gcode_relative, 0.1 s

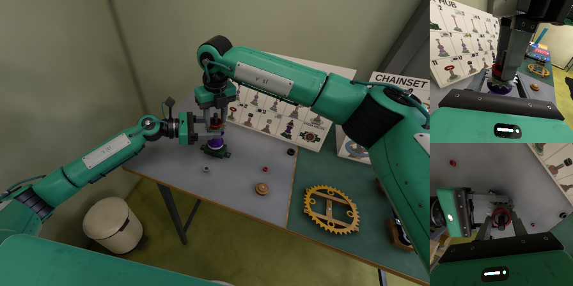R 599 112 157, -1 -1 -100, 57 -82 0, 44. L 599 113 126, 33 -94 -10, -94 -33 1, 67. Base. Camera 134 18 558, 67 14 -73, 20 -98 0

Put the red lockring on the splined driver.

T1 G91 G1 X0.0 Y-0.1 Z-1.2 A-0.1 B-0.1 C-10.1 S34.7
T2 G91 G1 X0.0 Y0.0 Z0.0 A0.0 B0.0 C0.0 S57.8
